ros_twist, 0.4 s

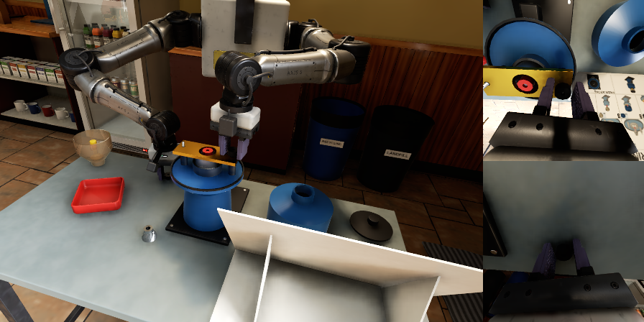R 436 -205 17, 0 0 -100, 9 -100 0, 32. L 606 6 228, 0 0 -100, 35 94 0, 31. Camera 1156 25 552, -84 0 -54, -4 100 6

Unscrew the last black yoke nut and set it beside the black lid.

right_twist: {linear: {x: 0.000, y: 0.000, z: 0.000}, angular: {x: 0.00, y: 0.00, z: 0.00}}
right_gripper: {position: 0.032}
left_twist: {linear: {x: 0.000, y: 0.000, z: 0.000}, angular: {x: -0.01, y: 0.00, z: -2.09}}
left_gripper: {position: 0.031}
